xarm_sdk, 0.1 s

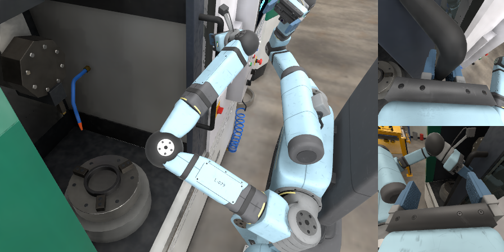R 249 -277 866, 40 91 -7, 86 -35 38, 94. L 436 -173 805, 71 -62 -34, -66 -75 0, 22. Camera 193 711 1277, 26 -66 -71, -93 -36 0
right.set_servo_cartesian([248.8, -276.7, 866.0, 100.1, -67.5, 146.8])
right.set_gripper_position(850)
left.set_servo_cartesian([435.7, -173.3, 804.5, -180.0, -70.1, -41.0])
left.set_gripper_position(198)

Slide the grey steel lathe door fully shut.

right.set_servo_cartesian([248.8, -278.3, 865.8, 100.0, -67.5, 146.8])
left.set_servo_cartesian([436.9, -127.7, 805.5, -180.0, -70.1, -36.8])
left.set_gripper_position(0)
